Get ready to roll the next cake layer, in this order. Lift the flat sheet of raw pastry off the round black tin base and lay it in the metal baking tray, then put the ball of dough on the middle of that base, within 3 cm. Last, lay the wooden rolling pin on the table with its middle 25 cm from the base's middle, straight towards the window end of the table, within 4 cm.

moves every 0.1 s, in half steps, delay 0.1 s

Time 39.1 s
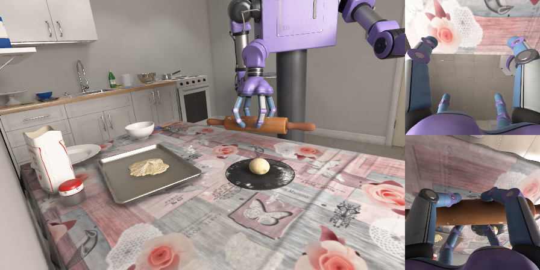C518 R544563472490598485521487403075t500451677i546493676m494546676r452507677 L676555381500600500400500501195t500610679i610500679m500390679r390500679

Ri472521488m516473489r529475487
hold
R500496497i472523488m517473489r529475487
R504490478500496500500
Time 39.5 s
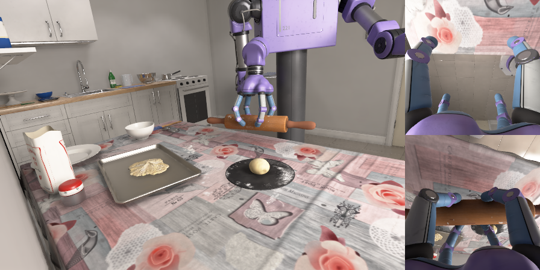C518 R544563472491598486521488403075t500451678i546493676m494546677r452507677 L676555381500600500400500501195t500610679i610500679m500390679r390500679

R507482455498490501500i472524487m519473489
R513478429497486502500
R516476412497484502500i472524487m520473488
R521480402498482501500
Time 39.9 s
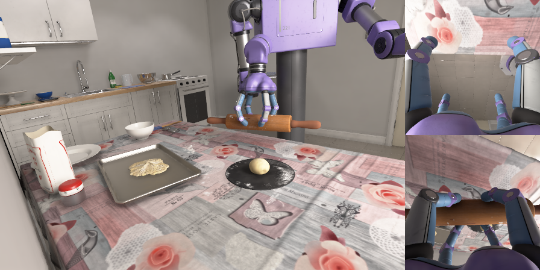C518 R545560463491598484527487405075t500451677i546494677m494546677r452507677 L676555381500600500400500501195t500610679i610500679m500390679r390500679

R523486398499482498500t499522492m521472488
R523492398499482498500
R523494398500482500500t499522492m522472488r528475487
R525496398502484499500
